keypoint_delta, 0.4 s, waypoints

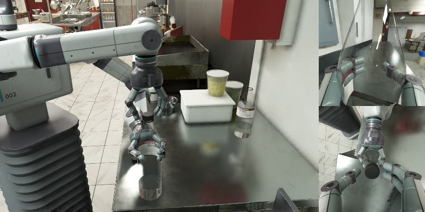R -39 335 668, 0 100 0, 92 0 40, 50, tips 0 -34 145, 12 33 147, -12 33 147. L -28 463 630, 29 5 -96, -96 0 -29, 36, tips 0 29 144, 12 -24 144, -12 -23 144. Camera 648, 0 42 91, 100 1 0

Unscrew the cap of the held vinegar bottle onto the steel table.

R502500500t500500500i500501500m500501500 L500504500514499505484499495t500472490i500511498m500518496
